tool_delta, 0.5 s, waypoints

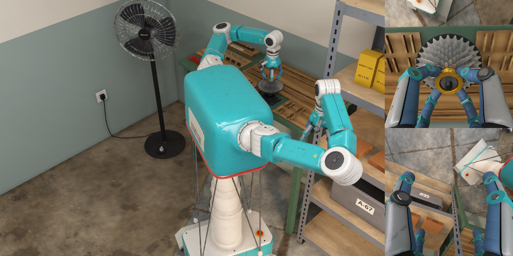R 396 1003 1113, 0 100 0, -31 0 95, 126, tips 0 -73 123, 72 0 123, 0 72 123, -72 0 123. L 321 1132 1725, 0 100 0, -99 0 11, 37, tips 0 25 122, 25 0 122, 0 -25 123, -25 0 123. Base. Camera 1263, -4 64 77, 100 7 0

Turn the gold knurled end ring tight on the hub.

R500500500500500500500i500500500r500500500 L500500500500500545507t500503500i503500500m500497500r497500500 B500500500
